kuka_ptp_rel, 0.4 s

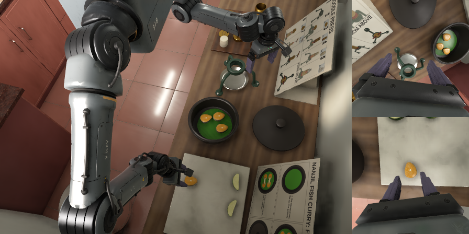R joints 26 69 -112 109 20 -36 -105, 193 -333 91, 35 7 -93, 19 -98 0, 52. L joints -1 6 -22 109 40 -107 118, 390 157 243, 0 -12 -99, -72 -69 8, 94. Torso joints 678. Base. Camera 337 -529 1120, -22 39 -90, 95 28 -11

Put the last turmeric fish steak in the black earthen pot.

R: PTP_REL {A1 -0.07, A2 -1.56, A3 0.55, A4 -2.11, A5 -0.81, A6 0.27, A7 1.50}
R: GRIP(57.7)
L: PTP_REL {A1 0.07, A2 0.05, A3 0.09, A4 0.00, A5 -0.03, A6 -0.06, A7 -0.05}
